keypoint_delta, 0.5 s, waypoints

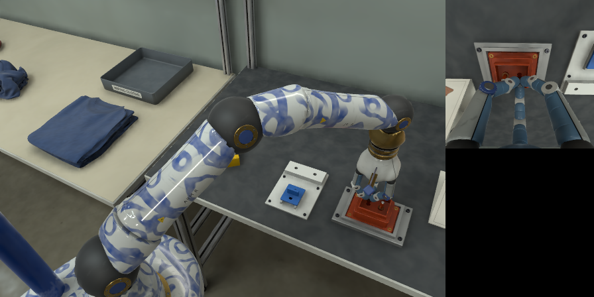R 285 729 556, 1 100 0, -50 0 87, 3, tips 0 -9 146, 8 5 147, -9 5 147. Base. Camera 810, -7 69 72, 99 10 0

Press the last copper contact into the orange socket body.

R500510500498499504503499497t500515491i481490487m519489487 B500500500
